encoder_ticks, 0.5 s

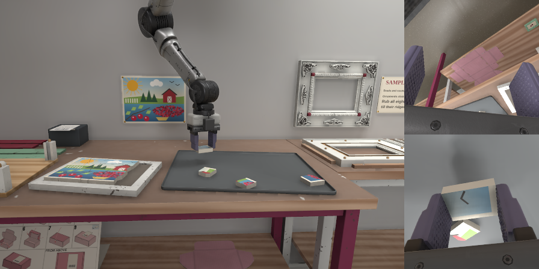R joints -29 57 -72 109 -18 -49 22, -82 -308 66, 0 0 -100, -94 34 0, 50. L joints 48 -2 -61 69 40 -96 56, 525 -64 276, 0 0 -100, 0 -100 0, 94. Torso joints 678. Base. Camera 530 309 292, -68 -70 -21, -71 70 1
1712,2702,1231,3289,1840,1486,2297,50,2593,2029,1353,2833,2503,952,2689,94,678,0,0,2048

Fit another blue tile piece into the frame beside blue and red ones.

1961,2788,1136,3305,2071,1532,1823,48,2593,2029,1353,2833,2504,952,2689,94,678,0,0,2048
